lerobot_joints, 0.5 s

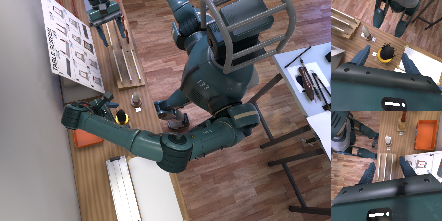R joints 144 59 -123 100 -33 90 -68, 377 -226 294, -16 49 -86, 96 29 -1, 65. L joints 122 11 -128 67 -18 102 -127, 426 62 220, -60 -13 -79, -21 98 0, 86. Torso joints 302. Base. Camera 423 352 986, -20 -32 -92, -95 30 10
{"right_j1.pos": 143.5, "right_j2.pos": 59.0, "right_j3.pos": -123.0, "right_j4.pos": 100.4, "right_j5.pos": -33.3, "right_j6.pos": 89.7, "right_j7.pos": -68.0, "right_grip.pos": 60, "left_j1.pos": 122.2, "left_j2.pos": 11.0, "left_j3.pos": -127.6, "left_j4.pos": 67.2, "left_j5.pos": -18.2, "left_j6.pos": 101.6, "left_j7.pos": -126.7, "left_grip.pos": 79, "t1.pos": 302.3, "forward.pos": 0.0, "left.pos": 0.0, "turn_left.pos": 0.0}

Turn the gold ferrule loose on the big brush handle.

{"right_j1.pos": 141.6, "right_j2.pos": 69.1, "right_j3.pos": -120.9, "right_j4.pos": 107.6, "right_j5.pos": -37.8, "right_j6.pos": 80.5, "right_j7.pos": -54.0, "right_grip.pos": 56, "left_j1.pos": 122.1, "left_j2.pos": 11.2, "left_j3.pos": -127.6, "left_j4.pos": 67.7, "left_j5.pos": -18.3, "left_j6.pos": 101.2, "left_j7.pos": -126.7, "left_grip.pos": 76, "t1.pos": 303.2, "forward.pos": 0.0, "left.pos": 0.0, "turn_left.pos": 0.0}
